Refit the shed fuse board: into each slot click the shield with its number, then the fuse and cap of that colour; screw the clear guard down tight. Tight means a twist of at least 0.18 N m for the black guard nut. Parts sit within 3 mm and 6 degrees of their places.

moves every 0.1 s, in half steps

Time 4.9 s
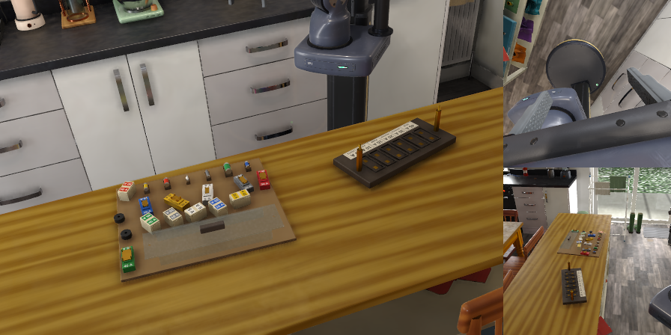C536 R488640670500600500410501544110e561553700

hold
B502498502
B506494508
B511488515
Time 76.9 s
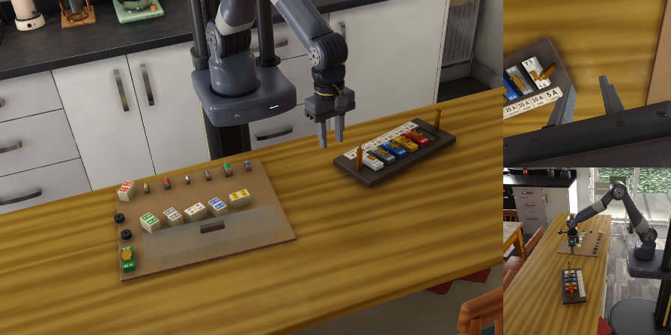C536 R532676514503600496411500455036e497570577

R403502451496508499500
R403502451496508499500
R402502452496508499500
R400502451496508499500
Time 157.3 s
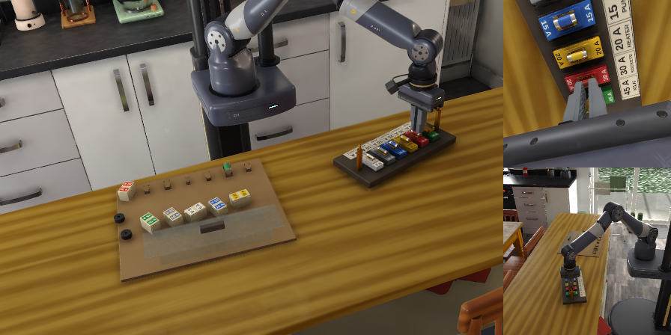C536 R595691546501600500446500584007e533590584

R496498502
R496492502
R497488501498500499525
hold
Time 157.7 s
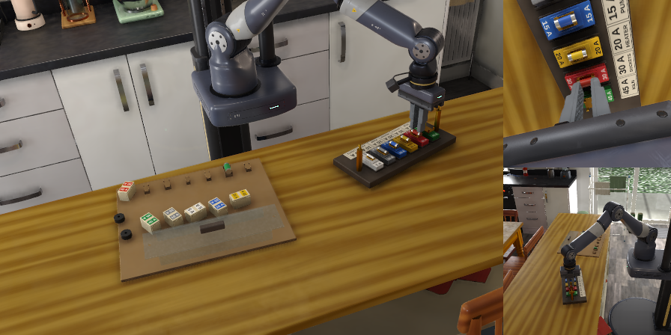C536 R595690546500600500446500584018e533590585

R497494501
hold
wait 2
R499500502
R499506502
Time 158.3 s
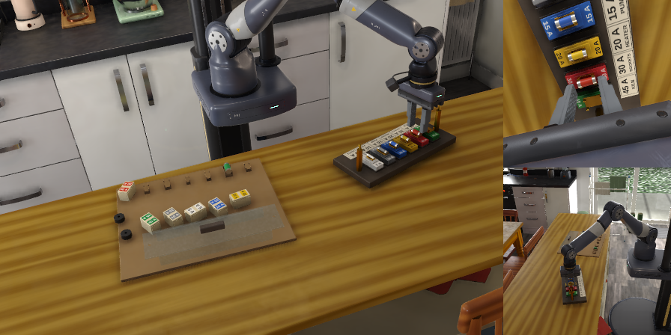C536 R595690546500600500446500584032e533589585

R497510501
R497508501
hold
hold
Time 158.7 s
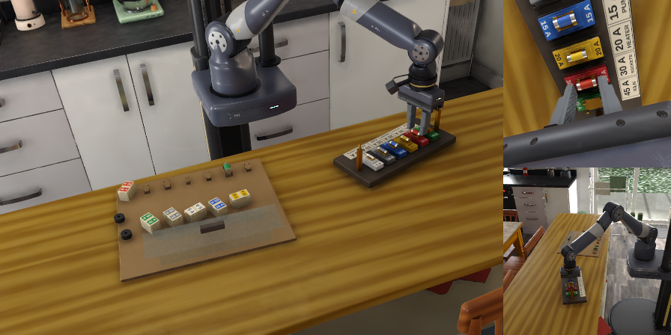C536 R595692546500600500446500584032e533590585

R497500501500500500467
hold
hold
hold
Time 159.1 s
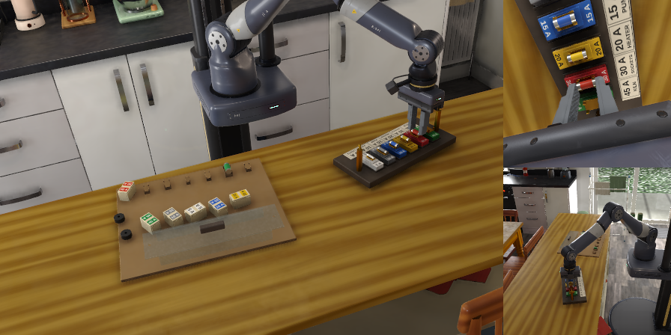C536 R595692546500600500446500584026e533590585

hold
hold
R497496501
hold
hold
R497494501
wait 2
R499494502500500500510
R499494502500500500508
hold
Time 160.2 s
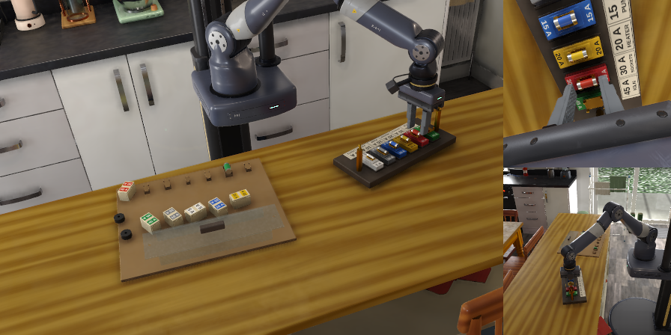C536 R595691546500600500446500584036e533590585

hold
R494490501
R492474502
R473466497
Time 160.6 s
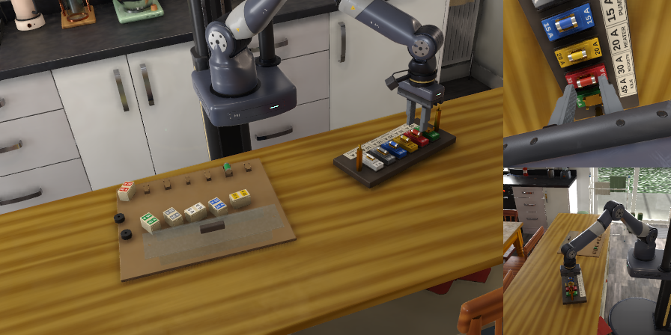C536 R593688546500600500446500584034e532588585

R442468493
R416474490500502500500
R400482489500506500500
R393488487500506500509
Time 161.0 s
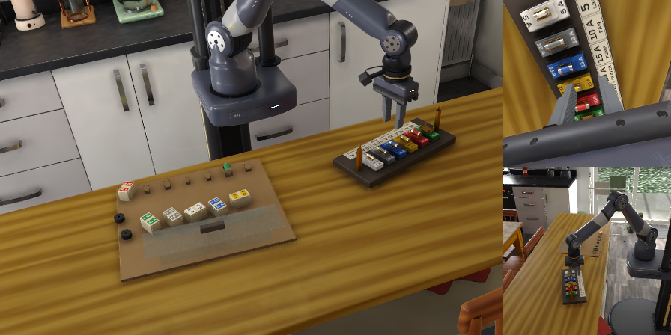C536 R575683543500600500448500585034e521578586

R392492486500508500500
R389494487500510500500
R389496487500512500500
R389498487500512500500
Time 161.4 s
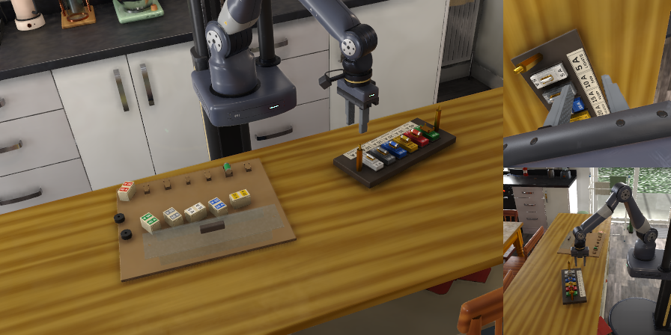C536 R551682540501600500455501589043e508570587

R390498485501512503500
R389498487501514503500
R392498486500514500500
R389498487500514500500
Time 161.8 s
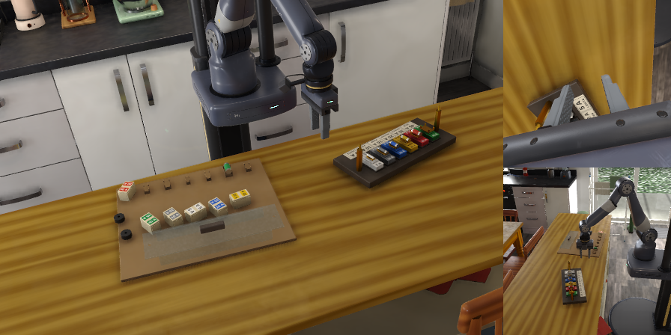C536 R527682537501600500464500593043e496565587

R389498487499512502500
R390500485499512502500
R390500485499512502500
R389500487502510501500
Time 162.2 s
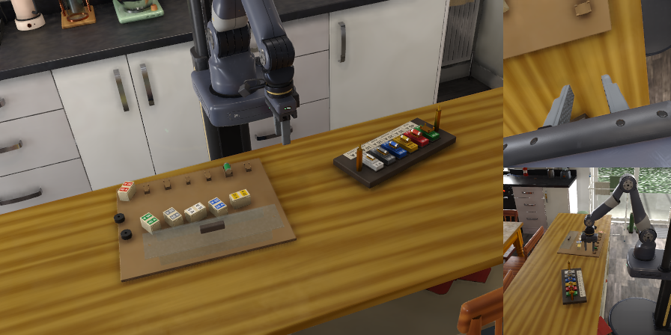C536 R503682534501600500473500596043e485562588

R389502487502510501500
R392504486499508502500
R392508486499504502500
R402514488499502502500
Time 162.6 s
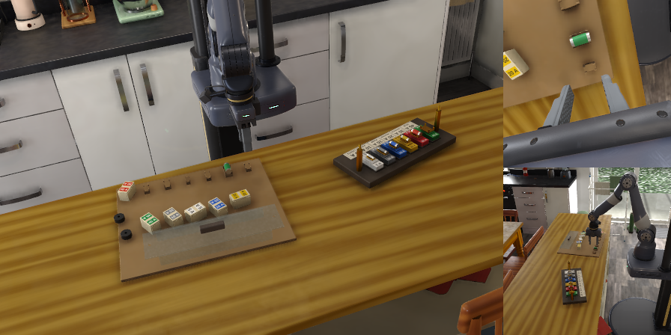C536 R479684531501600500478500598043e475561587

R417520488
R442522493
R469524496
R488520500
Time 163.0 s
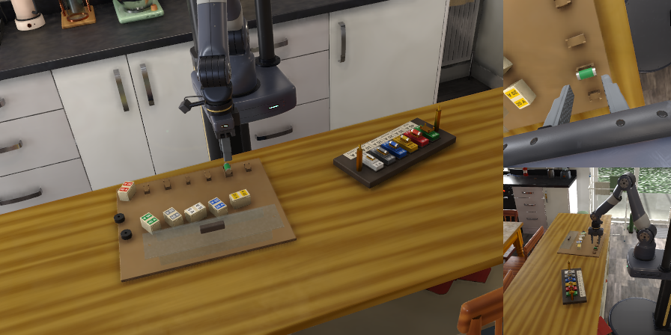C536 R468689530500600500478500598043e470564582

R496510499
hold
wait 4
R502500501
R503500499
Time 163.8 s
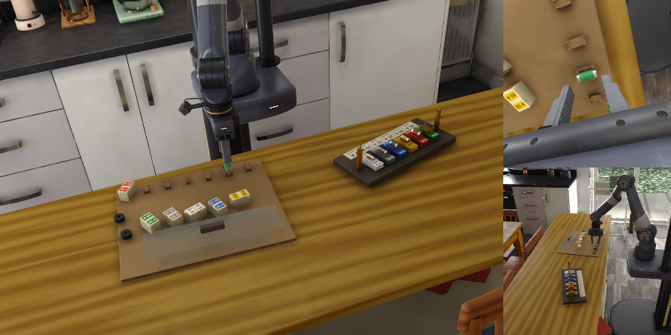C536 R468690530500600499478501598043e470564581

hold
hold
hold
R499512502500498500500
R499526502501496498500
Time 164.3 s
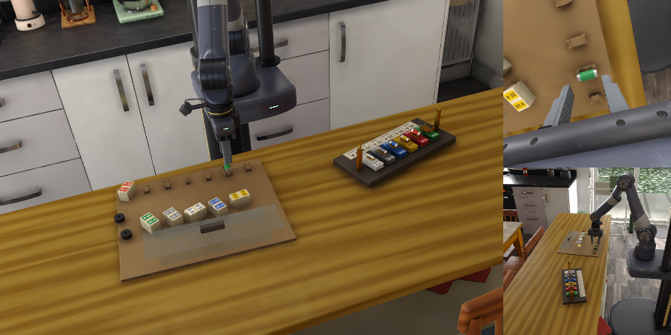C536 R469691529500600499477500597043e470565580

R499530502
R499526502
R499520502
R499514502
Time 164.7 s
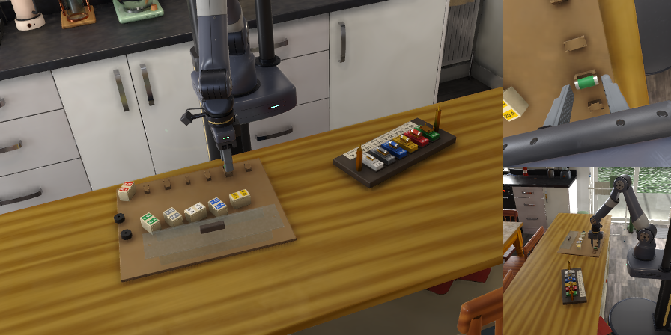C536 R468697530501600500476500597043e470567575

R499508502
hold
R500500500
R500500500500500500460
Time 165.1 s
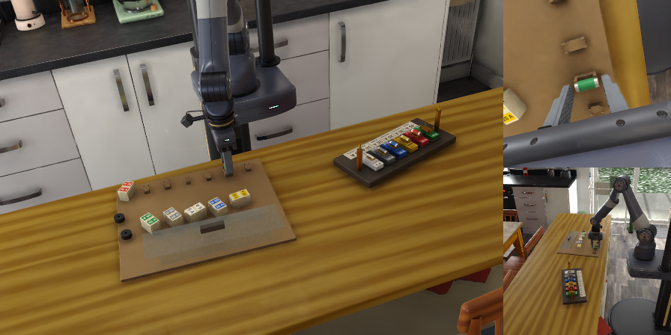C536 R468698529501600500476500597043e470568574

R499500502500500500460
R499498502500500500460
hold
hold
hold
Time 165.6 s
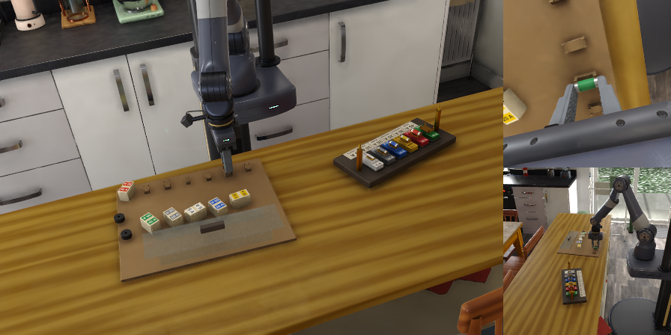C536 R468698530501600500476500597031e470568574

R502482501
R508466503
R533462508
R562464512500498500500
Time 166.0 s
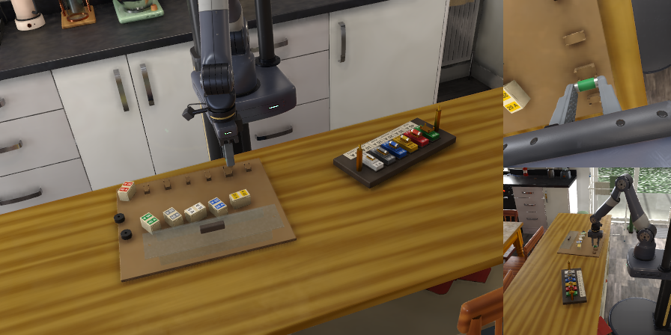C536 R472692530501600500476500597031e471565579

R585470513
R597478516500496500500
R603482518500494500500
R605484519501492498500
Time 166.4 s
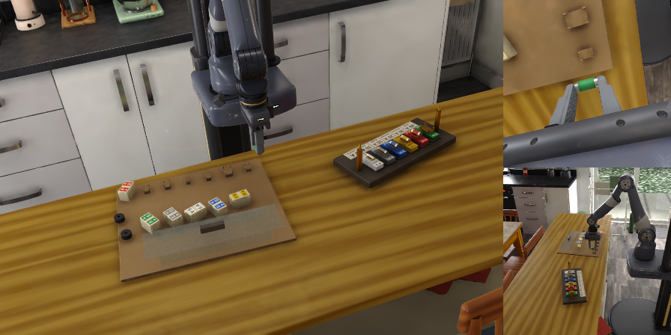C536 R492687533499600500473500596031e480563585

R604488516501492498500
R604490516501492498500
R606490517499490497500
R603490518498488499500
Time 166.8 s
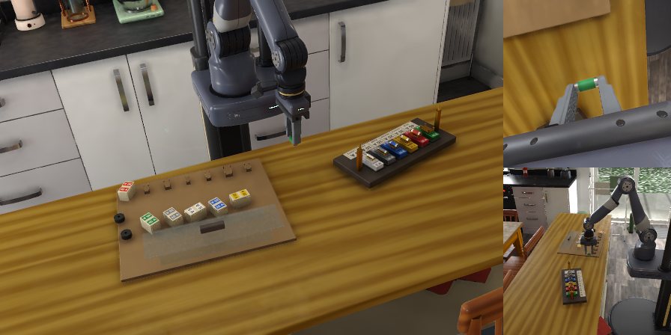C536 R515684537500600500467500594031e490563587

R605490519500488500500
R605490519501488498500
R603490518499488497500
R603490518501488498500
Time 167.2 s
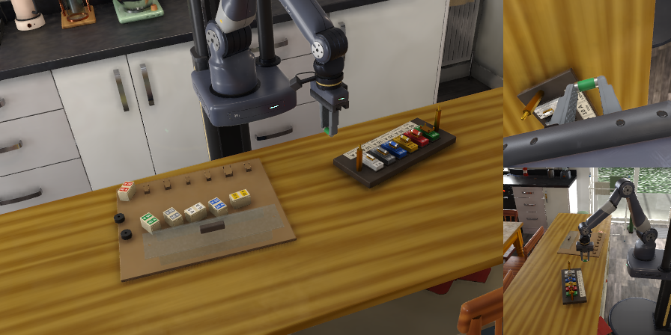C536 R539682541500600500458500591031e500566588

R603490518501490498500
R604490516501490498500
R602490516498490499500
R601490518498490499500
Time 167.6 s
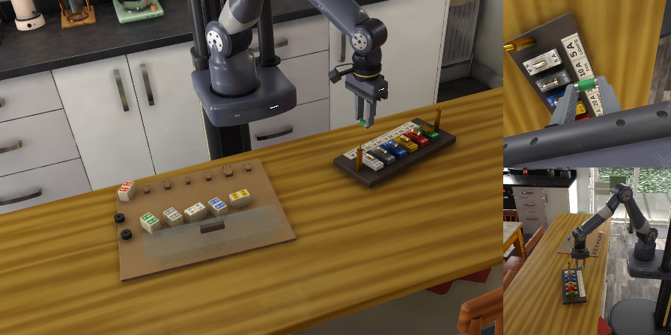C536 R562680545500600500451500587031e512571589

R603490518501492498500
R602494516501494498500
R602496516
R601500518498496499500
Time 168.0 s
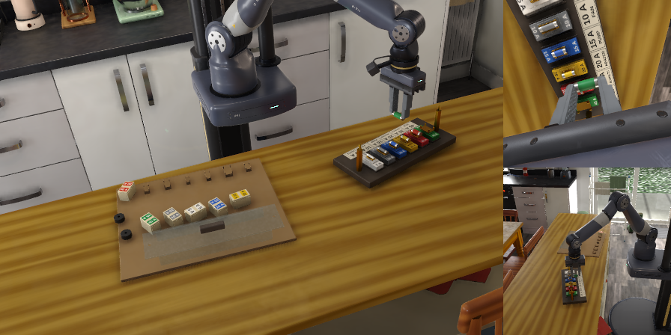C536 R585679548500600500447500585031e524579589

R589506518
R572512514501498498500
R548520507
R524524504
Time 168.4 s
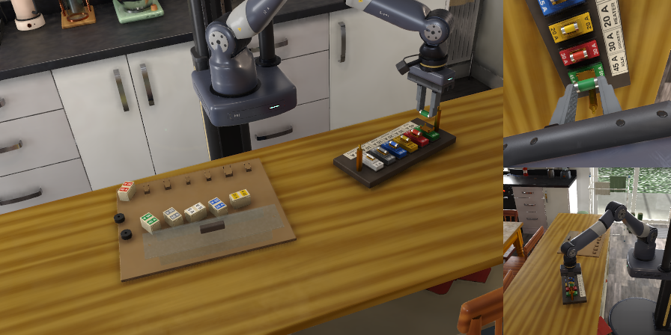C536 R602682551499600500445499584031e535589588

R508516503
R499508502
hold
R497500501
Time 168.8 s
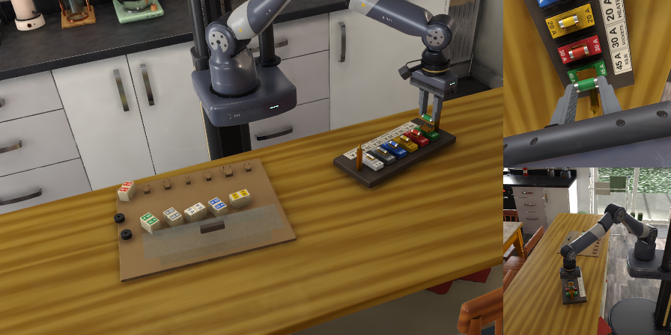C536 R603685551500600500445500584031e536591588

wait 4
R496496502
hold
hold
hold
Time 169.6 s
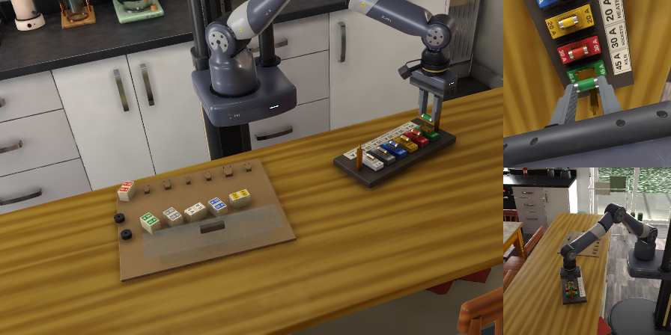C536 R603685551500600500445500584031e536591588

R497510501
R497520501
R497520501
R497514501498500499500
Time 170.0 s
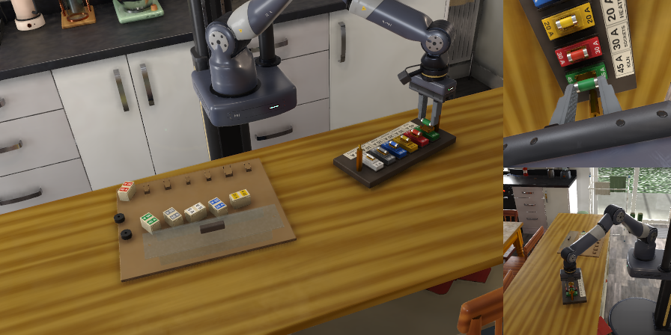C536 R603689551500600500445500584031e537592588

R497512501
R499510502
R499510502
R499512502
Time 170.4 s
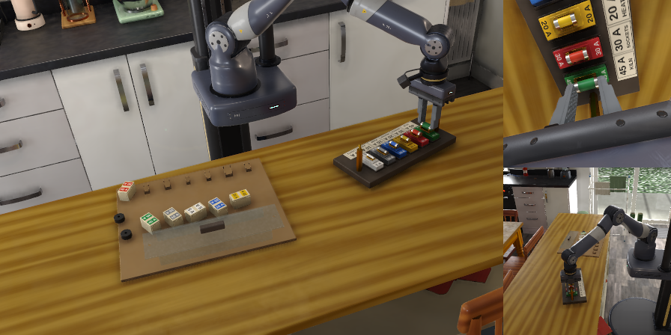C536 R603691551500600500445500584031e537593587

R497514501
R496520499
R496526499
R497530501
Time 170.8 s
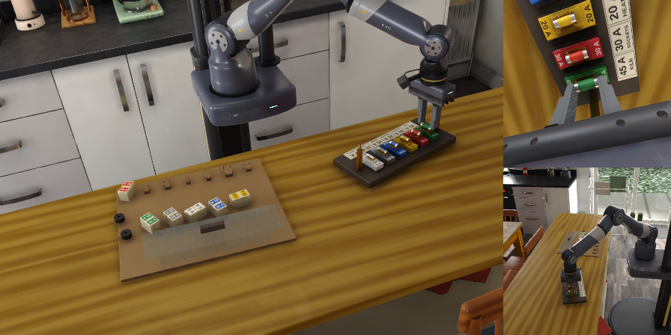C536 R603691551501600500445501584031e538594587

hold
hold
R497518501
R496508502
R496500502
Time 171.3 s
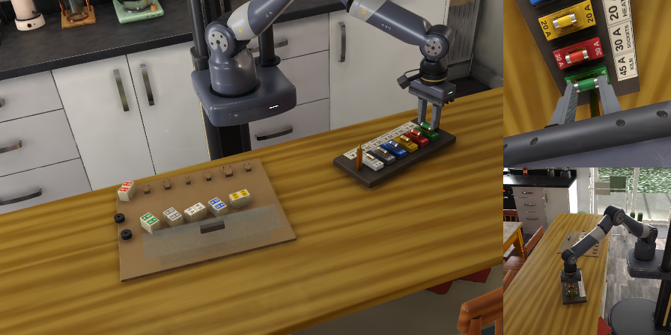C536 R603691551501600499445501584031e537593587

R497494501
R497492501
hold
hold
R496492502500500500510
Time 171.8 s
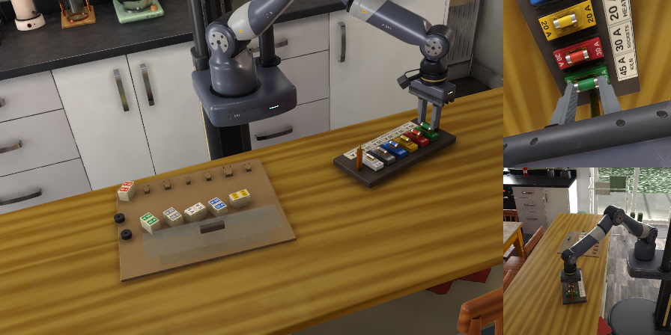C536 R603691551500600500445501584031e537593587

R496492502500500500508
hold
hold
R497490501
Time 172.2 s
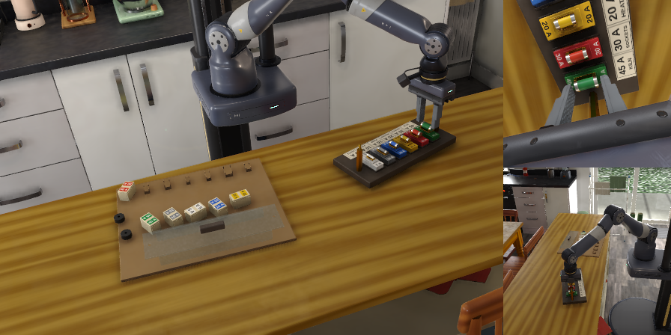C536 R603690551500600500445501584039e537593588

R496472499
R483456493
R459448485
R435452474
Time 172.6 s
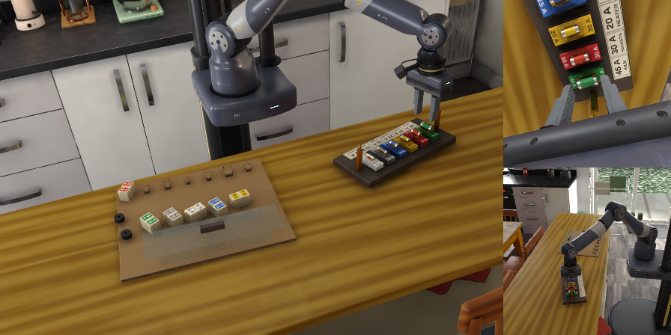C536 R599682550500600500445501584039e533587588

R417464467
R404476461
R400484459
R400492459501498503497
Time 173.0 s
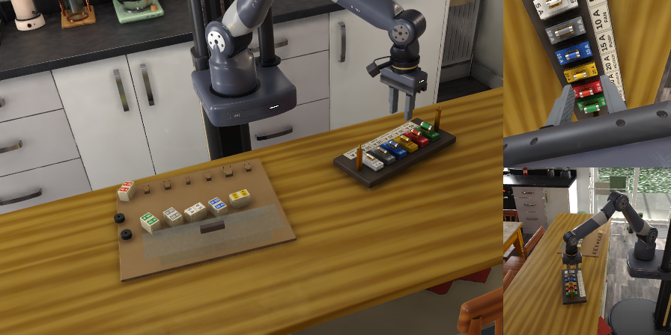C536 R579677541501600500445501584039e520577586

R399498460
R400500459500498500500
R400500459
R399500460500498500500
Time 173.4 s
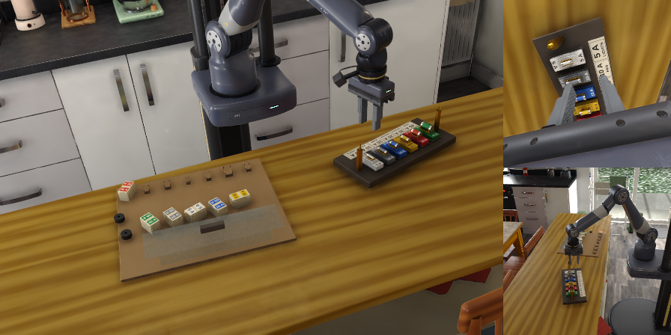C536 R558677532501600500444500583036e509572583

R399500460499496502500
R399500460
R400502459
R400502459500498500500
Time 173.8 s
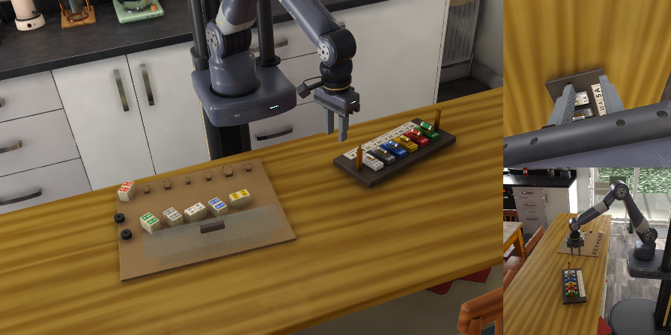C536 R536677523500600500443500582036e499569580

R399502460
R399500460499498502500
R399500460499496502500
R400502459
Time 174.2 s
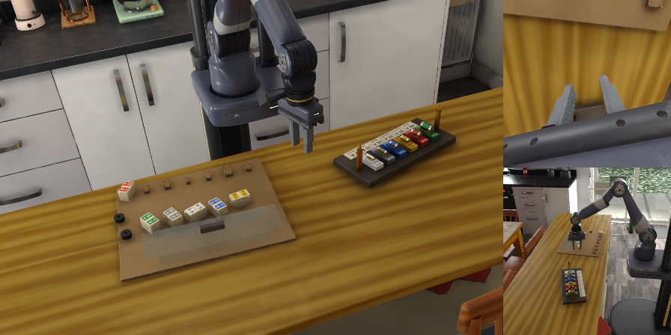C536 R514678514500600500441500580036e489569577

R402502460
R401502461500498500500
R401502461
R399502460499498502500
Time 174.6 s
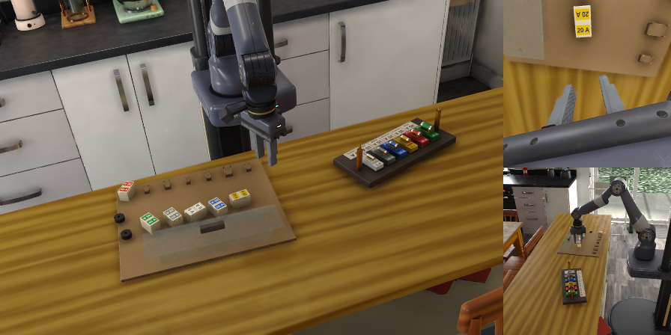C536 R492678505501600500440501580036e480570572

R402502460
R402506460
R399510460
R403516462
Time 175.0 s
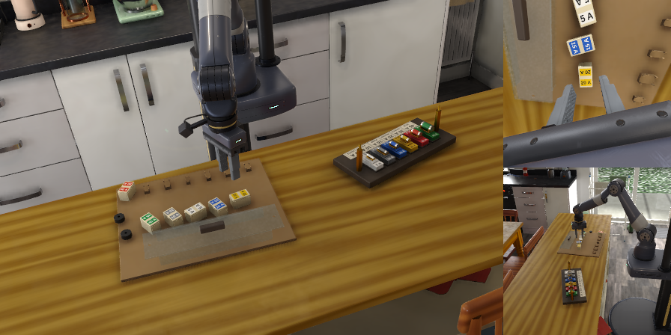C536 R470680495501600500439501579036e471575565

R407522463500498500500
R418532468
R439540477
R462540485
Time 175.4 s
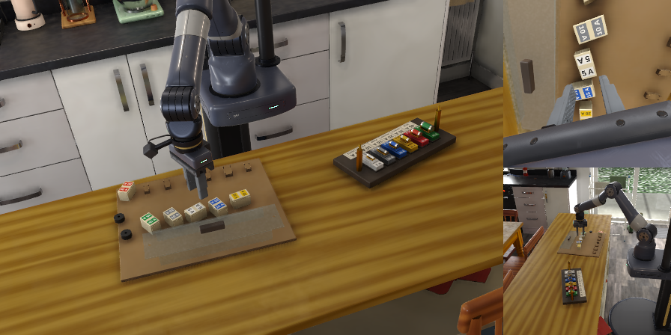C536 R453687488501600500438501579036e462582558

R483532493
R493520500
R499508502
hold
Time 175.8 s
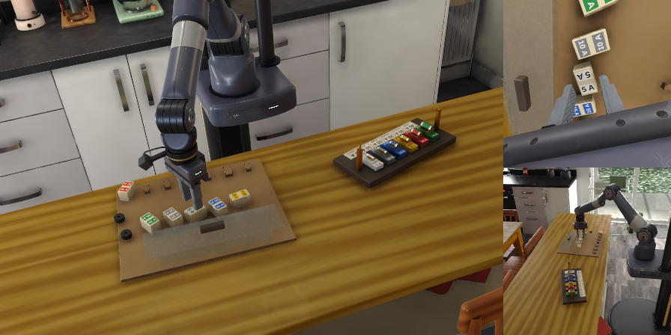C536 R450692487501600500438501579036e461586555

hold
hold
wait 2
R502500504
hold
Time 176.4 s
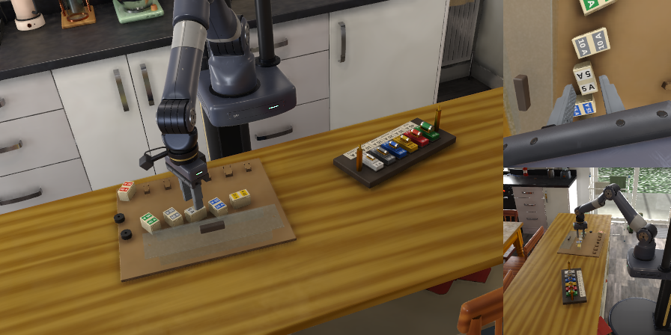C536 R451692487501600500438501579036e461585555

R502498501
hold
hold
R499510502
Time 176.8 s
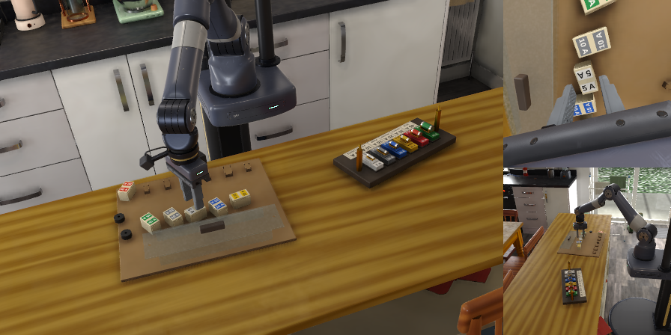C536 R451692487501600500438501579036e461585555

R500522500502502501500
R500528500
R502526501
R501520503
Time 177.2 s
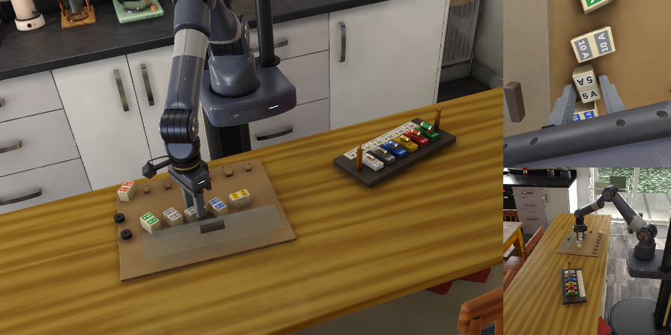C536 R451698487500600501439500579036e461588553

R501514503
R499506502
R499502502
R499500502497500501464
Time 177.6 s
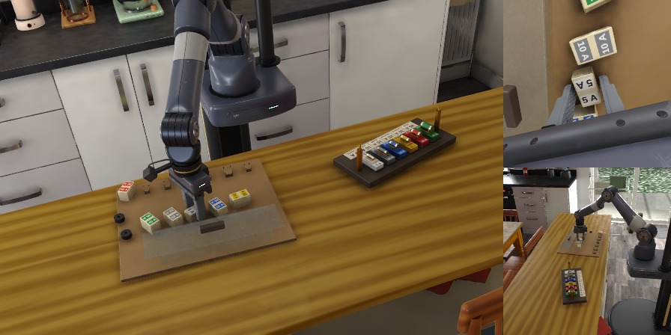C536 R451700487500600500439500579035e461590552

hold
R501498503500500500500
hold
hold
hold
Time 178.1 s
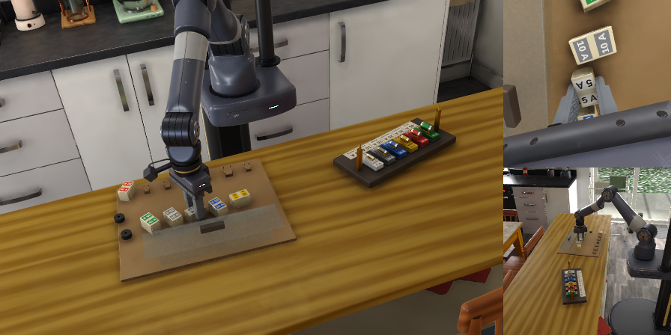C536 R451700487500600500439500579025e461589552

R499480502
R503460502500498500500
R523444508500490500500
R547436516500480500500
